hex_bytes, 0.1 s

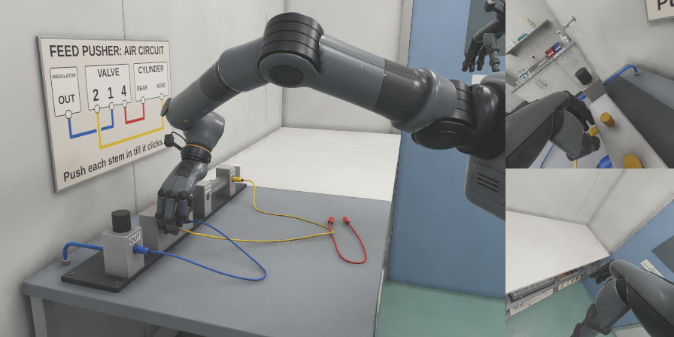R 632 51 1257, 0 100 0, -14 0 99, 96, tips 17 -13 122, 29 106 124, 6 107 125, -18 107 121. L -162 358 871, -5 100 2, 33 0 94, 20, tips 17 -29 123, 25 -66 125, 6 -65 125, -13 -42 60. Base. Camera 430, 0 26 97, 100 0 0

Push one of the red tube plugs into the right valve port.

8008008008008008000008008008008008008008008008008008008007F78047EA800800800C8F80080080080080080080080080080180381B800800800
